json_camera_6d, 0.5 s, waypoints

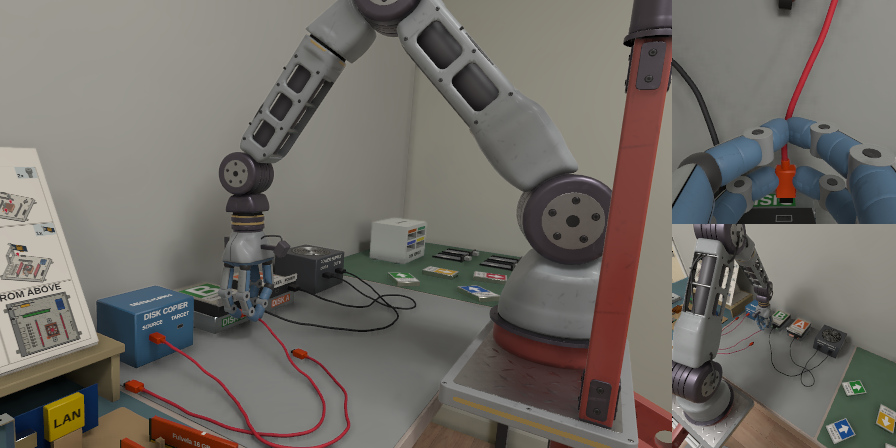R -160 159 841, 0 99 11, -51 10 -86, 0, tips 18 -2 146, 18 7 148, -18 13 146, -18 -11 146. Base. Camera 346, 6 -99 -15
{"arm": {"position": [-0.160, 0.159, 0.841], "rotation": [0.863, 0.061, -0.501, -0.505, 0.096, -0.858], "gripper": 0.000, "thumb": [0.018, -0.002, 0.146], "index": [0.018, 0.007, 0.148], "middle": [-0.018, 0.013, 0.146], "ring": [-0.018, -0.011, 0.146]}, "base": [0.000, 0.000, 0.000]}

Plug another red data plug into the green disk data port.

{"arm": {"position": [-0.164, 0.158, 0.845], "rotation": [0.866, 0.096, -0.490, -0.498, 0.101, -0.861], "gripper": 0.000, "thumb": [0.018, 0.025, 0.129], "index": [0.018, -0.032, 0.119], "middle": [-0.018, -0.023, 0.124], "ring": [-0.018, 0.025, 0.123]}, "base": [0.000, 0.000, 0.000]}
